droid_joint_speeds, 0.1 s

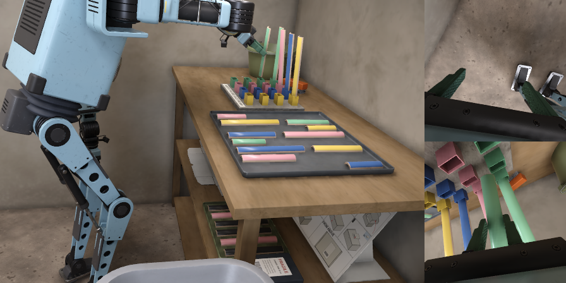R joints 108 23 -94 88 33 -89 -72, 671 -175 1003, 71 -39 -59, 57 81 15, 31. L joints 40 28 -115 48 -161 17 -86, 143 322 378, 1 0 -100, 1 -100 0, 110. Torso joints 448. Base. Camera -475 -1332 1287, 58 72 -39, 80 -60 7

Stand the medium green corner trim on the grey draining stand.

[0.00, -0.33, -0.11, -0.59, 0.09, 0.41, -0.70, 0.99, 0.00, 0.00, 0.00, 0.01, 0.00, 0.01, 0.00, 0.00, 0.000, 0.000, 0.000, 0.00]
